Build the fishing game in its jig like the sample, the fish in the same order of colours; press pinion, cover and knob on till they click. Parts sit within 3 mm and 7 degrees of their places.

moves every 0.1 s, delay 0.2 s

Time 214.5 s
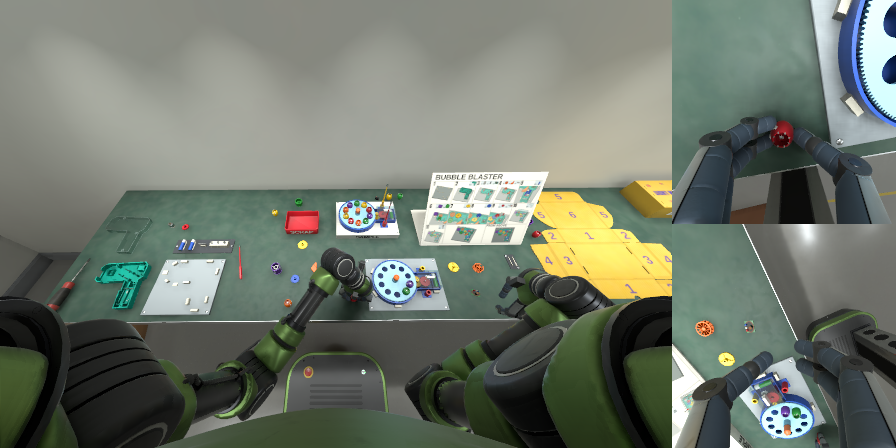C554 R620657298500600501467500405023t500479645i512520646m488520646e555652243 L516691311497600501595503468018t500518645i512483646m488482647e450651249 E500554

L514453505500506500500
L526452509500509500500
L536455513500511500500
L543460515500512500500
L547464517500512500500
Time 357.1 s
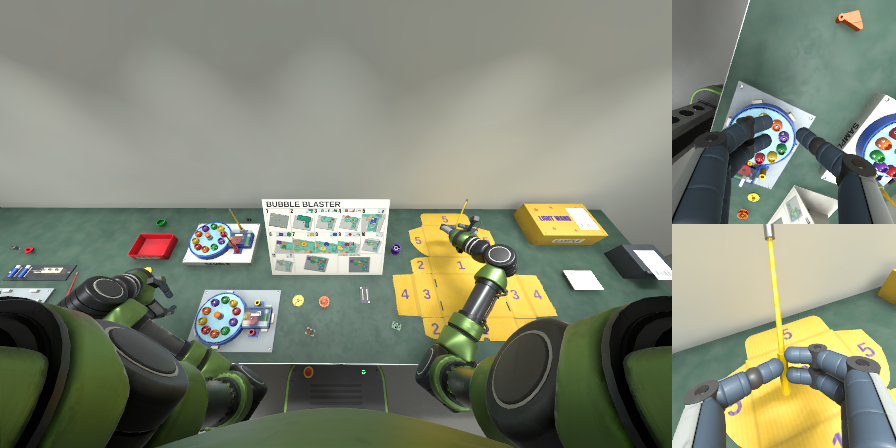C554 R615667369518547586598501479001t500491629i512509631m488509631e567651255 L379657295500600500465500594025t500522646i512479647m488479647e445652242 E500554

R544489484518482498500
R533491488512487499500
R518494492507493500500
R508496496
hold
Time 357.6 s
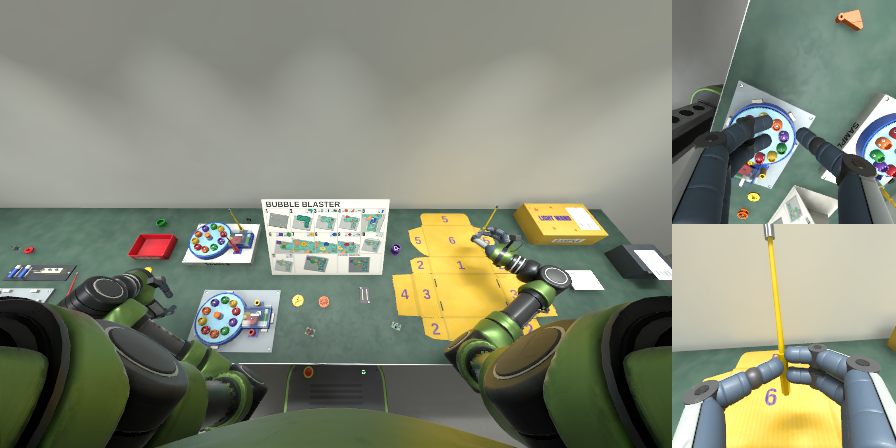C554 R634662363492521598600500508001t500491629i512509631m488509631e584645262 L379657295500600500465500594025t500522646i512479647m488479647e444652242 E500554

hold
hold
hold
hold
hold
R498499500i500494496m500494496
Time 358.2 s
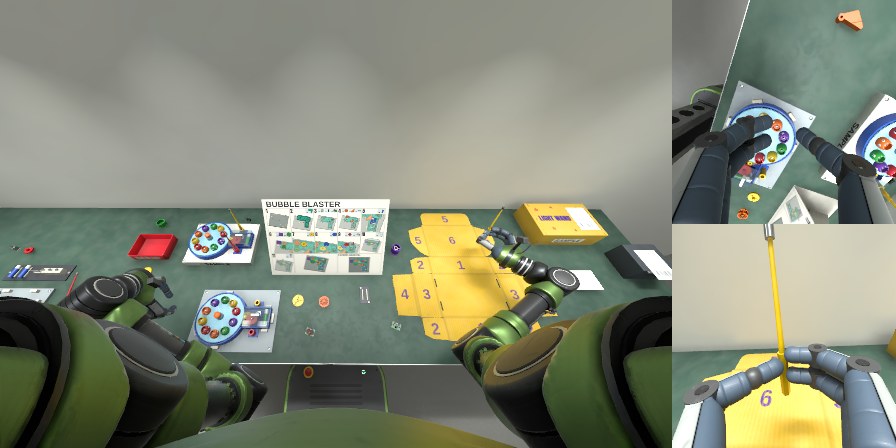C554 R635661362491519598600501509001t500491629i512509631m488509631e585645263 L379657295500600500465500594025t500522646i512479647m488479647e445652242 E500554

hold
hold
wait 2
B499502500
B498507500
B497513500
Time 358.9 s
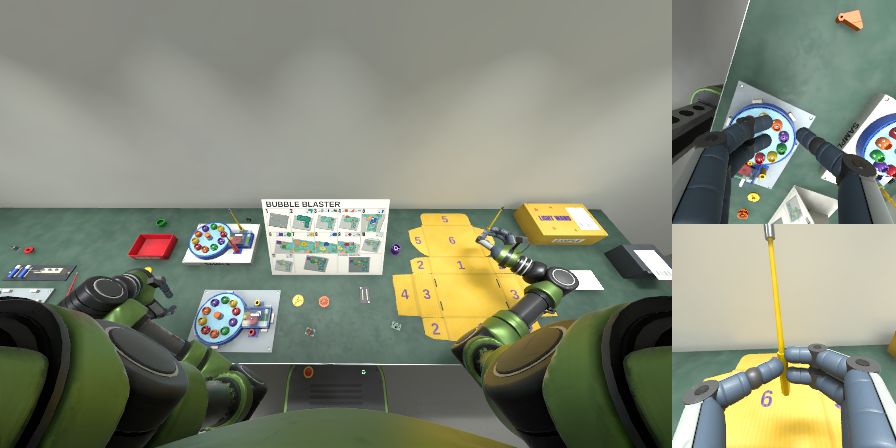C554 R635661363491519598600501509001t500491629i512509631m488509631e585645263 L379657295500600500465500594025t500522646i512479647m488479647e444652242 E500554

B495519500
B493524500
B492529500
B491534500
B490539500
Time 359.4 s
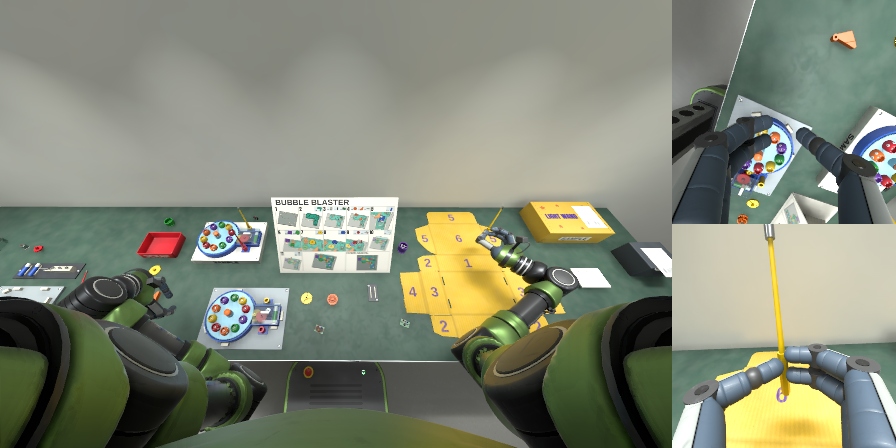C554 R634661363491519598600501509001t500491629i512509631m488509631e585645262 L379657295500600500465500594025t500522646i512479647m488479647e444652242 E500554

R499499499 B489543500
B488547501
B487551501
B485555500
B484559500
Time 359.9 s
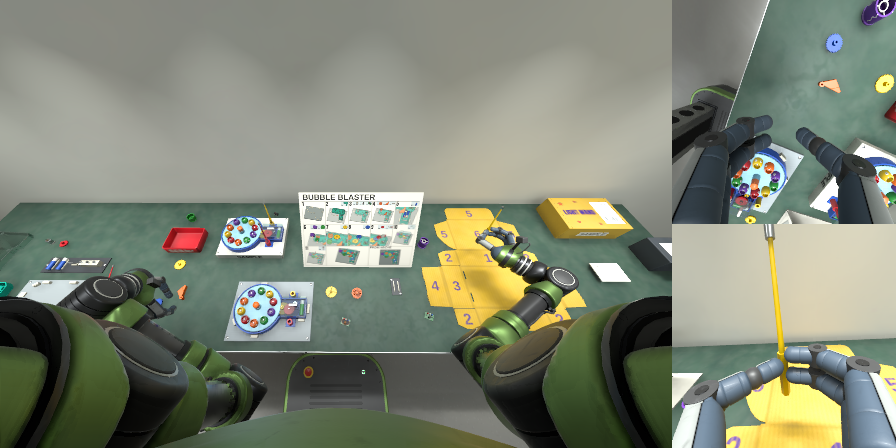C554 R634661362491519598600501509001t500491629i512509631m488509631e585645262 L379657295500600500465500594025t500522646i512479647m488479647e444652242 E500554

B484562500
B484564500
B483566500
B482568501
B481569501
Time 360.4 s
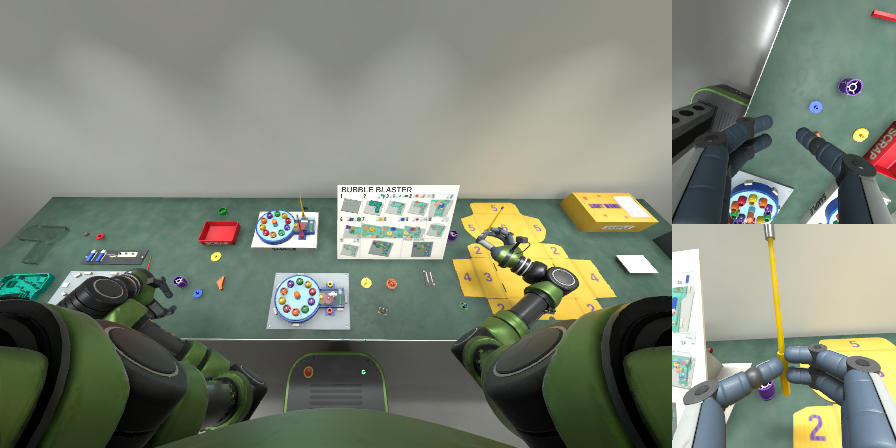C554 R635661363491519598600501509001t500491629i512509631m488509631e585645263 L379657295500600500465500594025t500522646i512479647m488479647e445652242 E500554

B481570501
B481571500
B481572500
B481571500
B482571501
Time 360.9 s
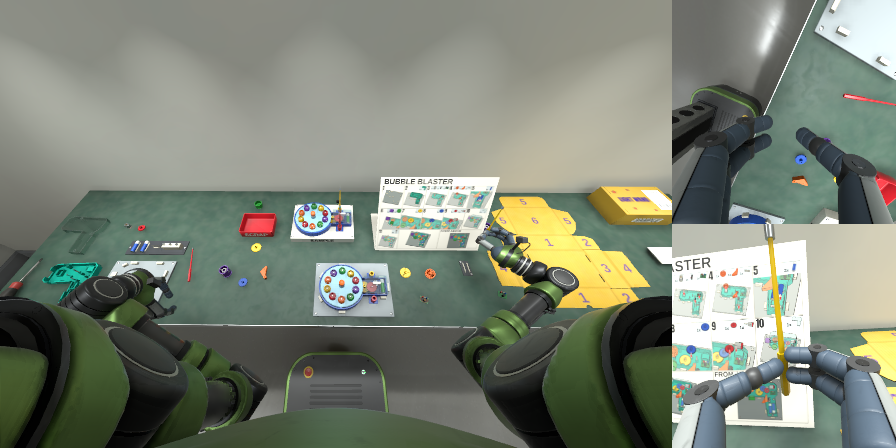C554 R635661363491519598600501509001t500491629i512509631m488509631e585645263 L379657295500600500465500594025t500522646i512479647m488479647e445652242 E500554

B482570501
B482568500
B483566500
B483564500
B484561500
